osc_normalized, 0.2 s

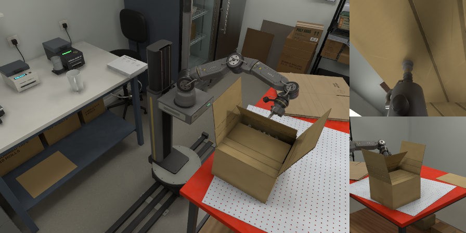R 635 -117 332, -17 -82 -55, 22 51 -83, 40. Base. Camera 835 -1140 1149, -46 61 -65, 79 61 1

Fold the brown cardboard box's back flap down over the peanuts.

[0.008, -0.170, -0.225, 0.164, -0.008, -0.027, -1.00, 0.000, 0.000, 0.000]
